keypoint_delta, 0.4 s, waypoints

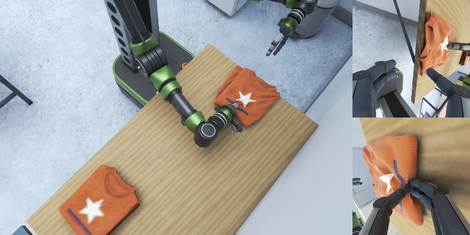R 239 1079 429, 42 79 45, -54 61 -58, 0, tips 0 -6 147, 12 6 147, -12 6 148. L 416 1030 688, -40 77 -51, -53 -64 -56, 60, tips 0 39 145, 12 -38 146, -12 -38 147. Base. Camera 1102, 0 94 35, 100 -1 0

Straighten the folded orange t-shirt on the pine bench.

R508499511501500500501500499t500513494i500492496m500489495 L500500500498497498502503503t500500500i500500500m500499500 B500500500
